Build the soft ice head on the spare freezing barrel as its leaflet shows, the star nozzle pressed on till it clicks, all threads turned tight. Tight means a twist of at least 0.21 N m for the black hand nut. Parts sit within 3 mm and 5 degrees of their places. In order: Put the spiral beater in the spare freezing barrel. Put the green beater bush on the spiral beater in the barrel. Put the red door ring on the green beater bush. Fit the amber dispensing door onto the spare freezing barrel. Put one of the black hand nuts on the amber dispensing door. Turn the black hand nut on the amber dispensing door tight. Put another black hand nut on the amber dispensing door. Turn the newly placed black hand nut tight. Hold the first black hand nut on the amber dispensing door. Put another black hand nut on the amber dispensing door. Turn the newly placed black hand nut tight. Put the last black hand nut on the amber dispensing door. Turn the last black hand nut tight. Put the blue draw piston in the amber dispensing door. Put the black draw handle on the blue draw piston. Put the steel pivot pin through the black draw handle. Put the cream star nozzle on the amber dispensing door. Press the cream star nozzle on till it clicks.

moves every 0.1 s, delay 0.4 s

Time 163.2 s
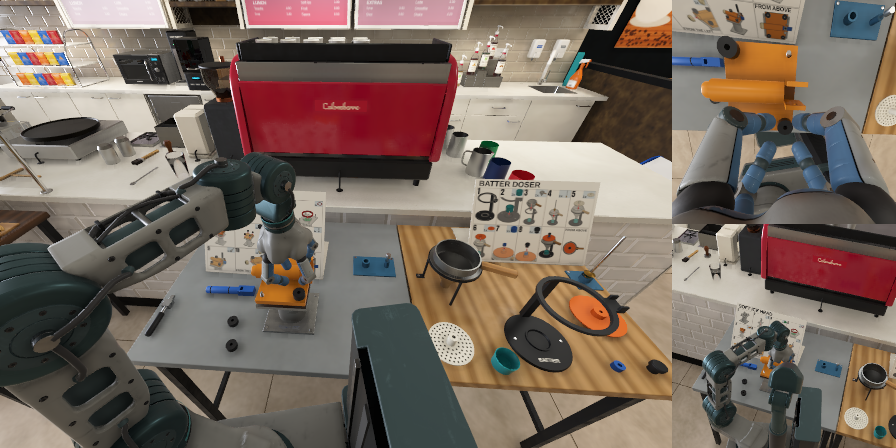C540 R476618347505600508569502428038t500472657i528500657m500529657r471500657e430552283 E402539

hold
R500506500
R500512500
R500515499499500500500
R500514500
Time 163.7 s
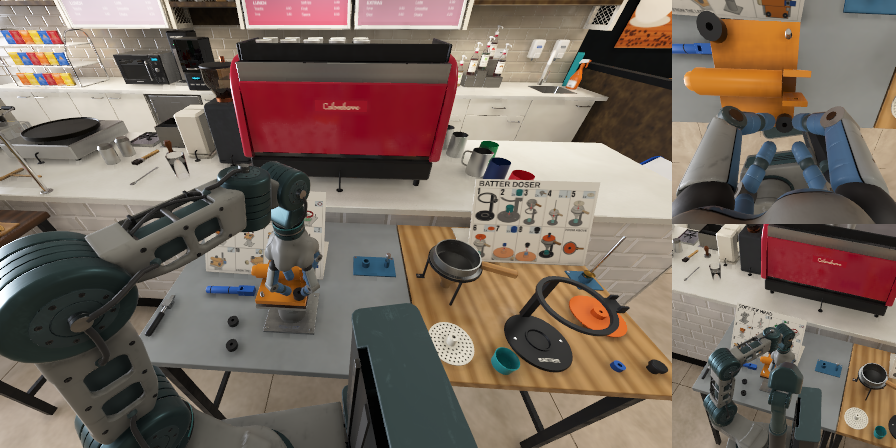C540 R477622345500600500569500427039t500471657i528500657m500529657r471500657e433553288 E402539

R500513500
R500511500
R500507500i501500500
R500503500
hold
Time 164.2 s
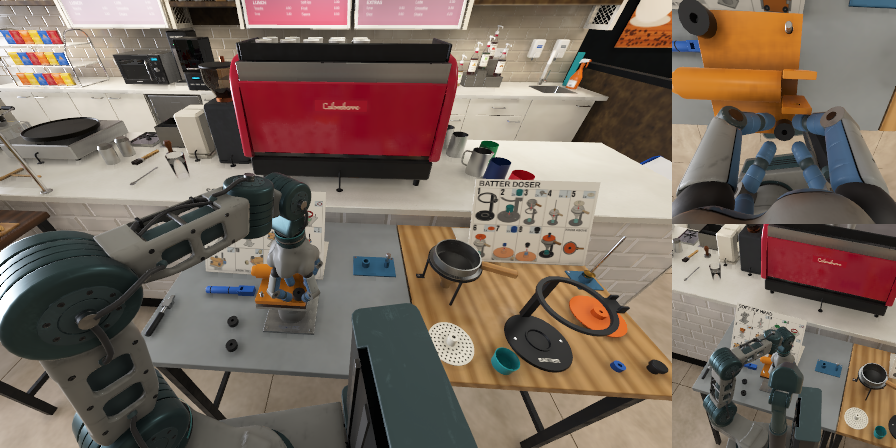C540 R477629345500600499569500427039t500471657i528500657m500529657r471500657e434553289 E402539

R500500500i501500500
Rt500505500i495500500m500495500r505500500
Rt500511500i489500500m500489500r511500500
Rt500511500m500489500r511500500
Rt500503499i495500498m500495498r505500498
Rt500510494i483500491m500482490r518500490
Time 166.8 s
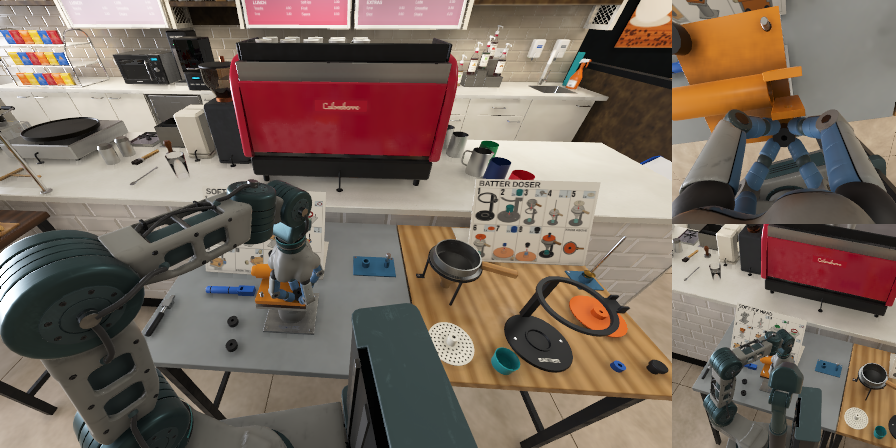C540 R477632345500600500554500416022t500480655i520500656m500521656r480500656e434553289 E402539

hold
Rt500517490i471500482m500470481r530500481
Rt500506497i490500495m500489495r511500495
Rt500499500i501500500m500501500r499500500
Rt500497500i503500500m500503500r497500500
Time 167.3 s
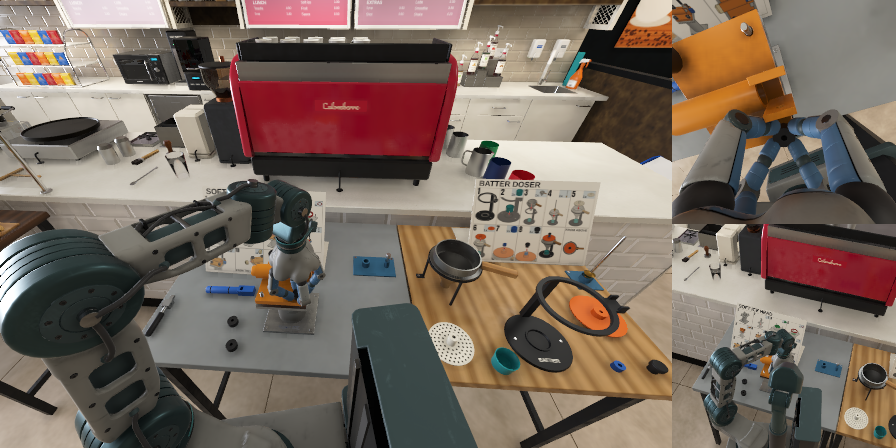C540 R477632345500600499540500408022t500480655i521500656m500521656r480500656e434553289 E402539

Rt500496500i504500500m500504500r496500500
hold
Rt500499500
Rt500498500i503500500m500503500r497500500
R500500500500497500500t500497501i503500500r497500500
R500500500500481500500t500496502i503500501m500503501r497500501
R500500500500466500500
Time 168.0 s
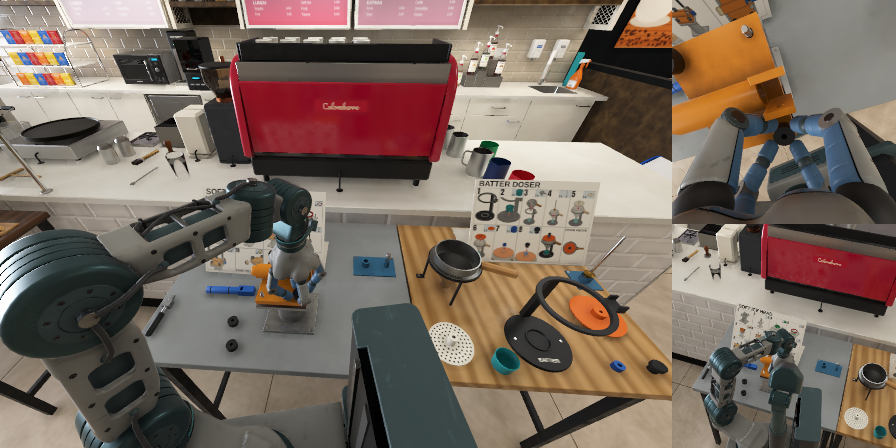C540 R477631345500600500539500408031t500475656i525500656m500525657r475500657e434553289 E402539

R499500500500473500500i502500501m500502501r498500501
Rr499500500
R500500500
hold
hold
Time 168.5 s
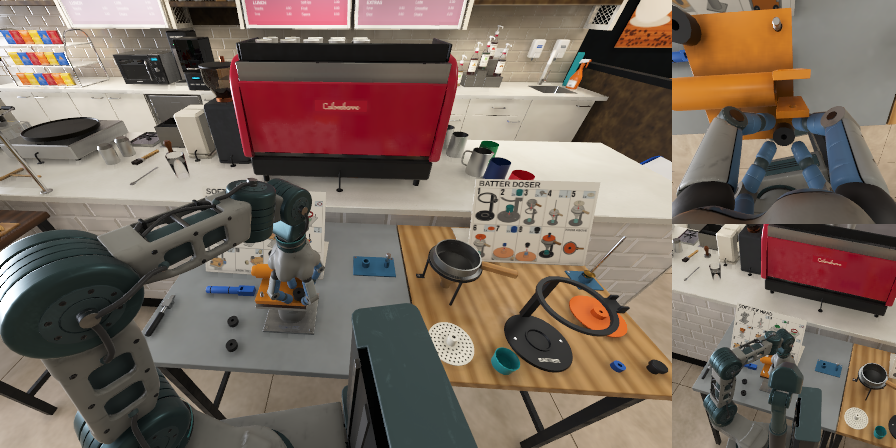C540 R477631345500600500566500425039t500471657i528500657m500529657r471500657e434553289 E402539

hold
hold
R500501500
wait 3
Rt500512500i489500500m500488500r512500500
hold
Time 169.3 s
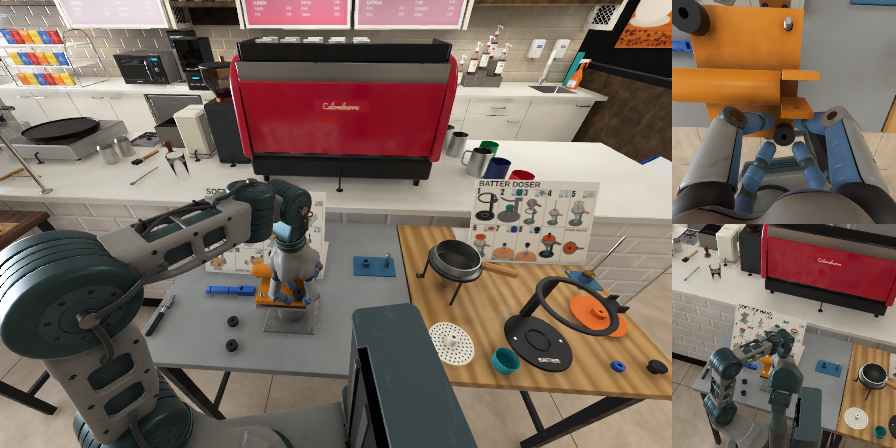C540 R477631345500600500568500427039t500471658i529500657m500529658r471500657e434553289 E402539

Rt500506500i491500500m500492500r508500500
Rt500508496i489500495m500488494r512500494
R500501500t500518489i474500484m500472483r527500483
Rt500521487i471500481m500469480r530500480
R500500500500510500500t500521487i470500480m500468478r532500479
R500499500500529500500t500524486i466500477m500464475r535500476
R500499500500533500500t500526484i463500473m500461471r538500472
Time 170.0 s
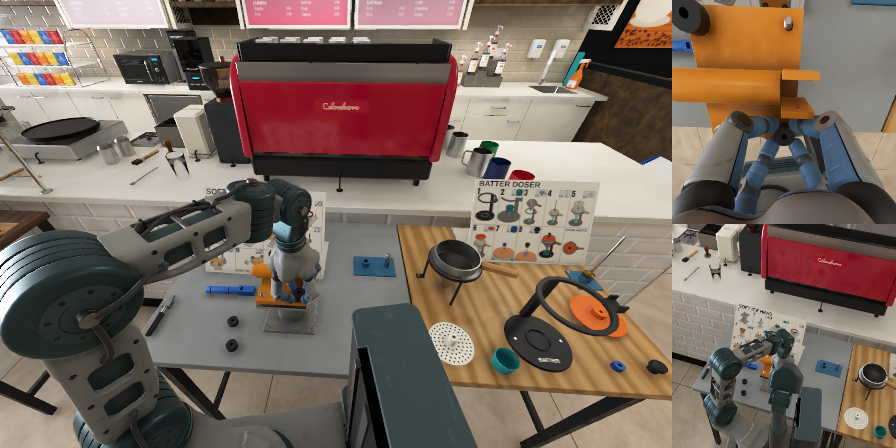C540 R477631345500600500568500427026t500478658i522500658m500522659r478500658e434553289 E402539

R500499500500519500500
hold
hold
hold
hold
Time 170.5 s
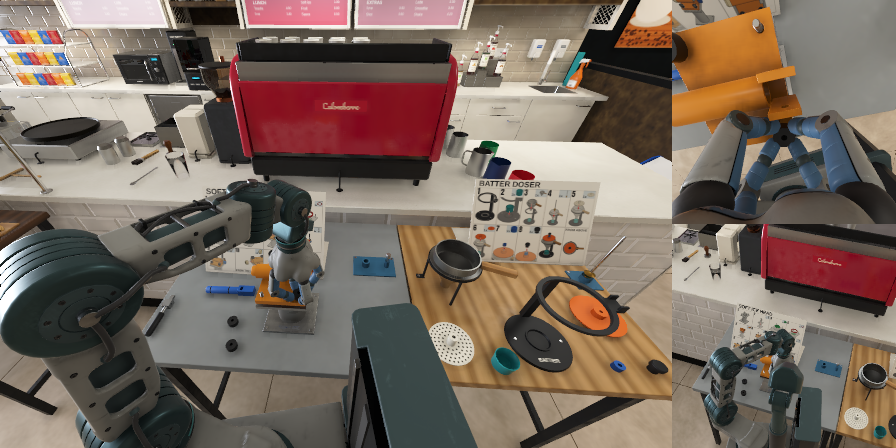C540 R477631345500600499544500410022t500480656i520500657m500521657r479500657e434553289 E402539

hold
R500498500
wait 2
Rt500514493i480500489m500478488r521500488
Rt500499500i501500500m500499500r501500500
Rt500498500i502500500m500502500r498500500
Rt500496500i504500500m500504500r496500500
Rt500495500i505500500m500506500r495500500
Rt500494500i506500500m500506499r494500499
Rm500504500r496500500
Ri502500500
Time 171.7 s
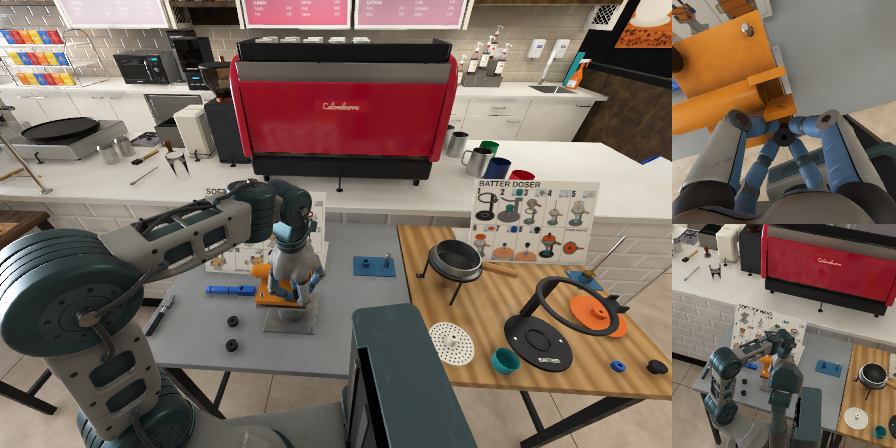C540 R477631345500600499540500409027t500478657i523500657m500523658r477500657e434553289 E402539

R499500500500490500500
R499500500500471500500e502503497
R500500500500468500500
R500500499500482500500
hold
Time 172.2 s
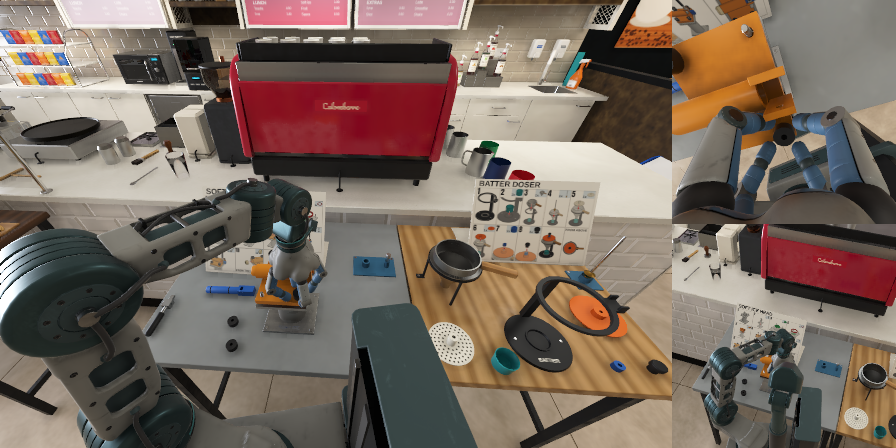C540 R477631345500600500540500408039t500471657i529500657m500529657r471500657e434553289 E402539

hold
hold
Rt500500501i501500501
hold
hold
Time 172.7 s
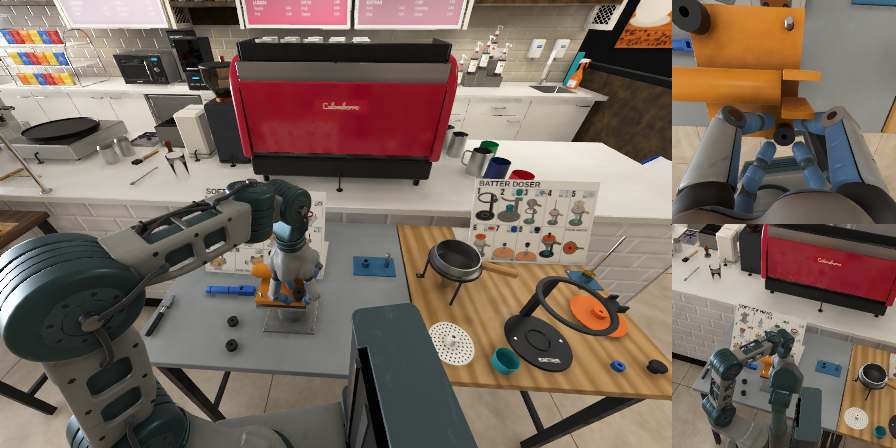C540 R477631345500600499569500427040t500471657i529500657m500529657r471500657e434553288 E402539

R500501501
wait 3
Rt500512500i488500500m500488500r511500500
hold
Rt500506499i491500499m500492500r508500500
Rt500507496i489500494m500489494r510500495
Rt500516490i476500485m500475485r524500486
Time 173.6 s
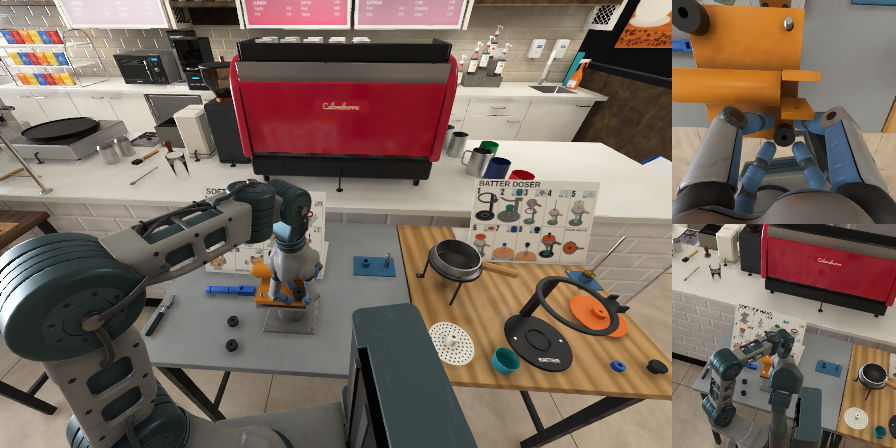C540 R477631345500600500568500427040t500471658i529500658m500529657r471500657e434553289 E402539

Rt500525485i464500475m500463474r536500475
R500499500500510500500t500526483i462500472m500461471r538500472
R500499500500529500500i462500472m500461471r538500472
R500498500500532500500t500525484m500461471
R499498500500518500500
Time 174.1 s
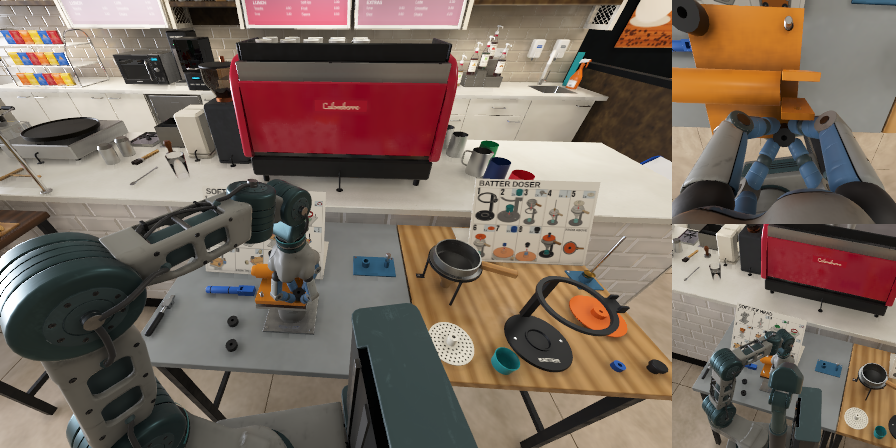C540 R477631345500600499568500427023t500480657i520500657m500521657r479500657e434554289 E402539

R499498500500506500500
hold
hold
Rt500513493i479500488m500478488r521500488
Rt500499500i501500500m500499500r501500500
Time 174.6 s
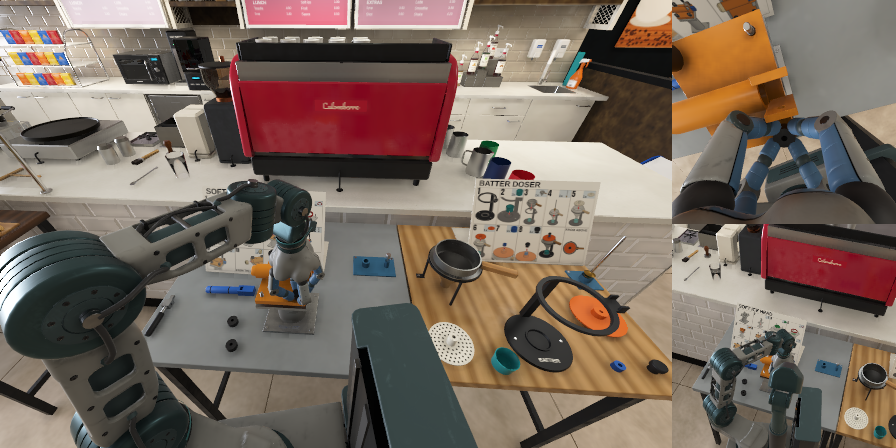C540 R477631345500600499541500409021t500481656i520500657m500521657r480500656e434553289 E402539

Rt500498500i502500500m500502500r498500500
Rt500496500i504500500m500504500r496500500
Rt500494500i506500500m500506499r494500500
Rt500493501i507500500m500506499r493500500
Ri505500500m500504500r495500500
Rr498500500
R500501500500490500500
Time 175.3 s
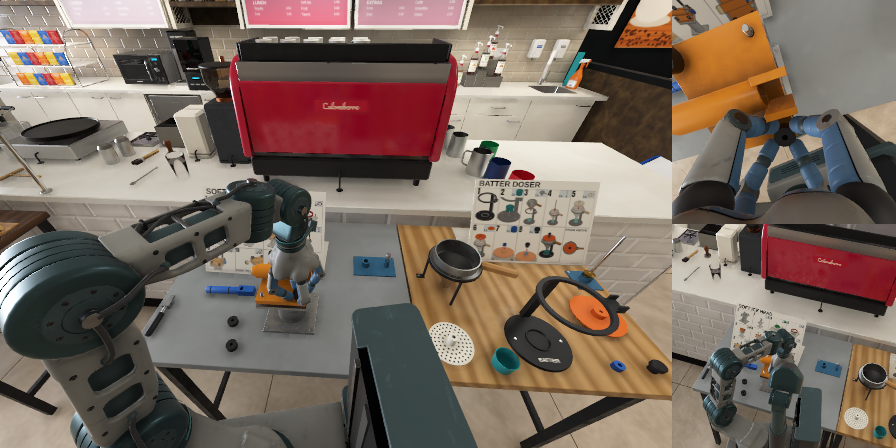C540 R477631345500600499540500408028t500478656i524500657m500525657r477500657e434553289 E402539

R500500500500471500500
R500500500500468500500
R500500499500482500500
hold
hold
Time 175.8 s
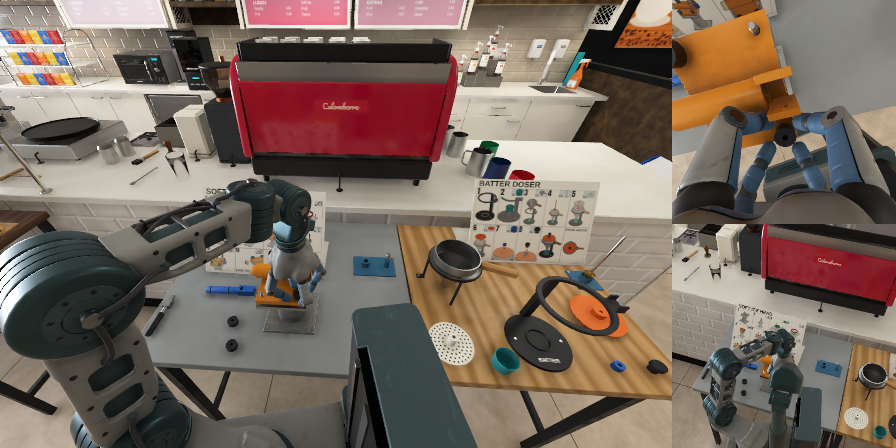C540 R477631345500600499550500413039t500471657i529500657m500529657r471500657e434553289 E402539

hold
Rt500511500i489500500m500489500r511500500
hold
Rt500510500i489500500m500489500r510500500
Rt500506496i490500495m500489495r510500495
Rt500517489i474500484m500473483r525500484
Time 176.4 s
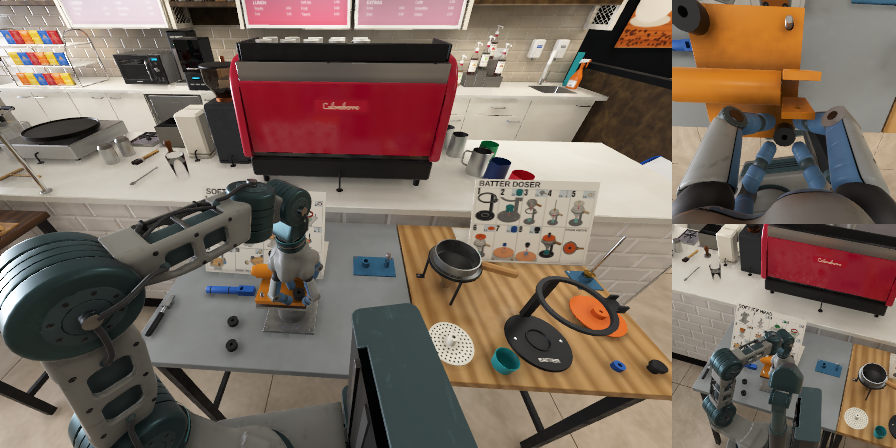C540 R477631345500600499568500427039t500472657i529500657m500529657r472500657e434553289 E402539

Rt500525482i462500472m500461471r537500472
R500500500500510500500t500526483i462500472m500461471r537500472
R500499500500528500500
R500498500500531500500t500524485
R500498500501518500500
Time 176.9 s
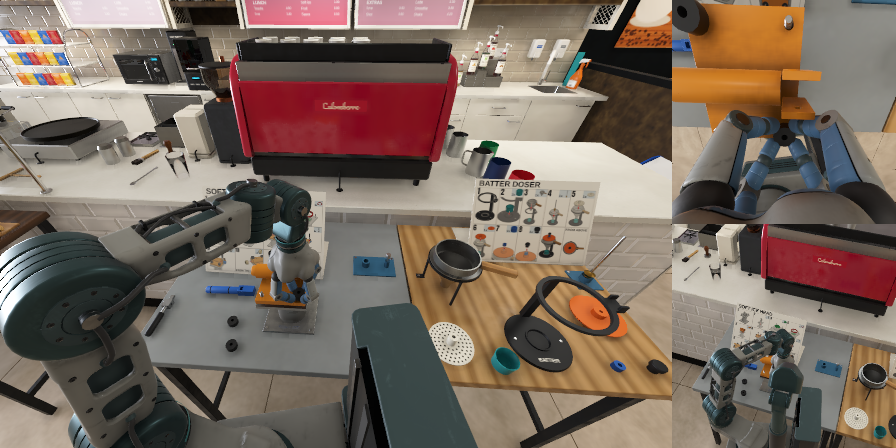C540 R477631345500600499568500427024t500479656i522500657m500522657r479500657e434553289 E402539

Rt500523486r535500474
R500498500500502500500
hold
hold
Rt500512494i480500489m500479488r520500489
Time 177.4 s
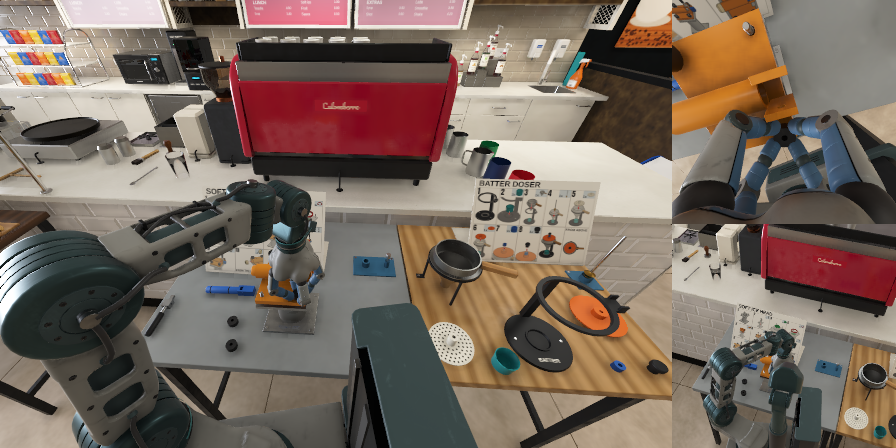C540 R477632345500600500541500409021t500481655i520500656m500521656r481500656e434553289 E402539

Rt500501500i501500500m500501500r501500500
Rt500498500i502500500m500502500r498500500
Rt500496500i504500500m500504500r496500500
hold
hold
Rt500498500i502500500m500503500r497500500
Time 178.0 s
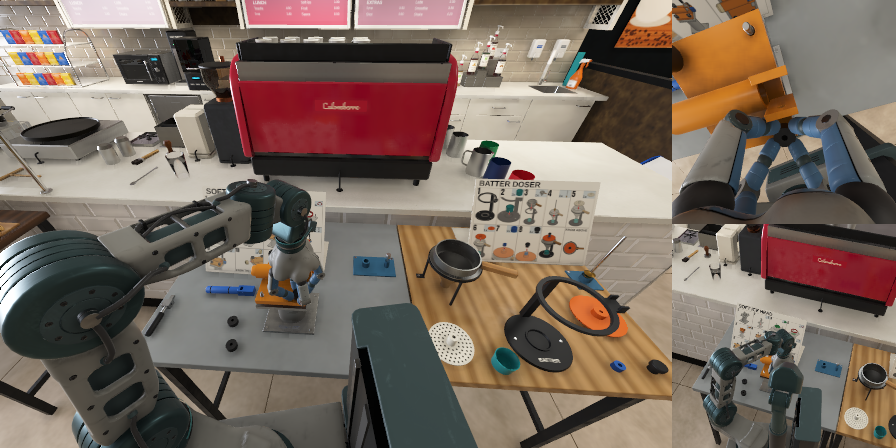C540 R477631345500600499541500409024t500480656i522500657m500522657r479500656e434553289 E402539

Rt500497501i503500500r496500500
Rt500496502i503500501m500503501r496500501
hold
Rt500498501i502500501r498500501
Rm500501500
Rt500499500
